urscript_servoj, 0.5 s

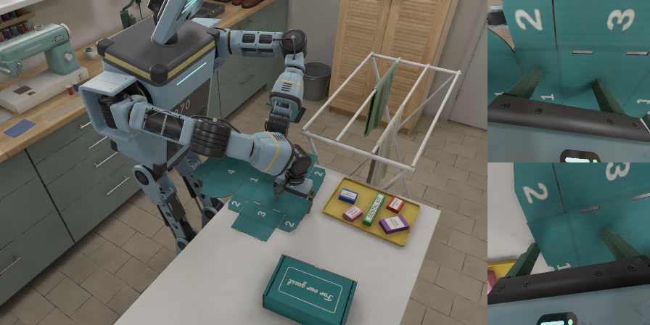R joints 106 5 -128 67 -68 58 144, 525 -55 16, -3 0 -100, -100 0 3, 110. L joints 108 20 -126 105 -89 47 159, 389 62 16, -4 -17 -99, 98 -22 0, 91. Torso joints 498. Base. Camera 841 -916 998, -38 65 -66, 88 48 -4
servoj([1.8446, 0.0823, -2.2366, 1.1638, -1.1851, 1.0128, 2.5130]) # right
rq_move(0) # right
servoj([1.8877, 0.3569, -2.1990, 1.8348, -1.5614, 0.8133, 2.7740]) # left
rq_move(45) # left
set_torso([0.498])
set_base([0.000, 0.000, 0.0000])

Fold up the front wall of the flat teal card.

servoj([1.8915, 0.1056, -2.2051, 1.2056, -1.1383, 1.0797, 2.4971]) # right
servoj([1.8666, 0.3516, -2.2102, 1.8191, -1.5841, 0.7924, 2.7864]) # left
set_torso([0.497])
set_base([0.000, 0.000, -0.0001])
